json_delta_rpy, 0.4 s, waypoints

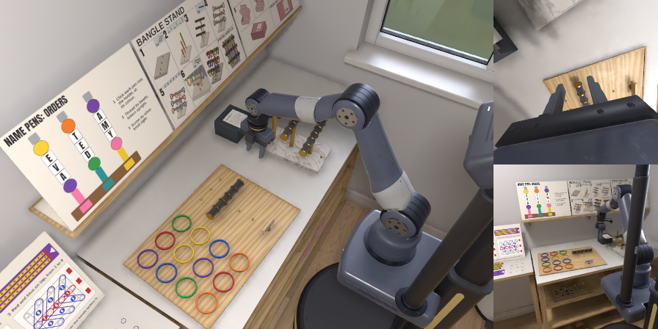R 589 -37 957, 2 4 -100, -99 11 -2, 45. Base. Camera 90 815 2078, 34 -54 -77, -85 -53 0

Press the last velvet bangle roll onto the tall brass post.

{"arm": {"position": {"x": 22.6, "y": 141.0, "z": -67.4}, "rotation": {"roll": -1.8, "pitch": 0.8, "yaw": 3.0}}, "base": {"forward": 0.0, "left": -0.1, "turn_left": 0.0}}
